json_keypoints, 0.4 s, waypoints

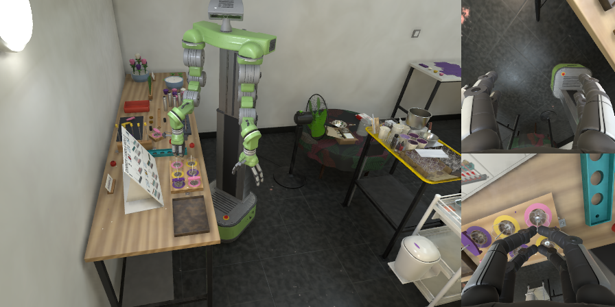R 439 -12 105, 0 0 -100, -87 -50 0, 0, tips 18 -8 147, 18 7 147, -18 6 147, -18 -8 147. L 397 429 143, 0 0 -100, 0 -100 0, 126, tips 18 74 147, 18 -74 147, -18 -74 147, -18 74 147. Base. Camera 1407 1015 1122, -67 -46 -58, -59 81 4
{"right": {"points": [439.1, -12.5, 225.0, 447.5, -7.5, 104.9, 430.1, -17.4, 105.0], "thumb": [18.4, -7.9, 146.7], "index": [18.4, 6.7, 146.9], "middle": [-18.4, 5.6, 146.9], "ring": [-18.4, -8.0, 146.8]}, "left": {"points": [396.6, 428.8, 262.9, 396.8, 356.1, 142.7, 396.7, 502.2, 143.1], "thumb": [18.4, 74.0, 146.6], "index": [18.4, -74.1, 146.5], "middle": [-18.4, -74.1, 146.5], "ring": [-18.4, 74.1, 146.5]}, "base": [0.0, 0.0, 0.000]}

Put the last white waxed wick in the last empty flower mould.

{"right": {"points": [438.8, -12.8, 201.8, 447.4, -7.7, 81.8, 430.0, -17.6, 81.8], "thumb": [18.4, -6.3, 145.9], "index": [18.4, 3.3, 145.5], "middle": [-18.4, 3.2, 146.1], "ring": [-18.4, -5.8, 146.3]}, "left": {"points": [396.8, 429.0, 262.9, 396.7, 356.0, 142.9, 396.8, 502.1, 143.0]}, "base": [0.0, -0.2, 0.000]}
